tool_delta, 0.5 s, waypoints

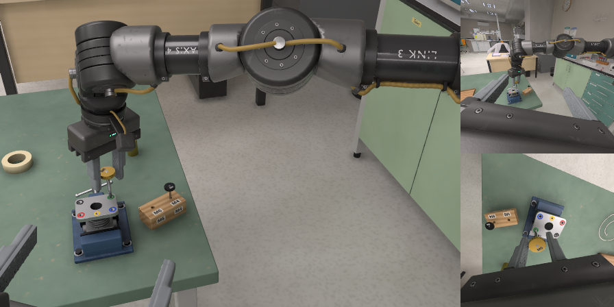R -206 554 684, -10 100 2, -69 -5 -73, 36. L -107 321 286, 14 7 99, 97 18 -15, 110. Camera 686, 1 59 81, 100 -2 0

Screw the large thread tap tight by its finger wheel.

R500500501499500401500 L500500500
